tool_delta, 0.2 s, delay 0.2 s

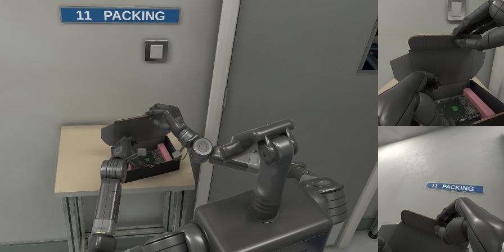R -58 947 1219, -80 30 51, -15 -94 31, 0, tips 17 41 123, 23 54 126, 3 52 125, -13 49 122, -27 50 109. L -93 1084 1169, 46 72 52, 41 34 -85, 79, tips 15 0 124, 21 -94 125, 4 -94 125, -12 -94 122, -27 -93 108. Base. Camera 2008, 5 63 78, 100 -8 0

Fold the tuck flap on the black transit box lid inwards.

R492471513472499484500t500518492i497486494m501494497r502494497l499499500 L499499501500500500501t499501500i500500500m500500500r500501500l500497499 B500500500
